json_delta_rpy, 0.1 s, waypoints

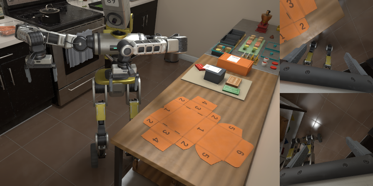R 303 -402 1064, 0 0 -100, 0 -100 0, 110. L 404 -14 1058, 0 0 -100, 0 -100 0, 110. Base. Camera 1366 -152 1684, -81 19 -56, 18 98 7

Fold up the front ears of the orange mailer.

{"right": {"position": {"x": -0.4, "y": -0.4, "z": 0.2}, "rotation": {"roll": 0.0, "pitch": -0.1, "yaw": 0.0}}, "left": {"position": {"x": -0.7, "y": 0.8, "z": 0.0}}, "base": {"forward": 0.0, "left": 0.0, "turn_left": 14.4}}
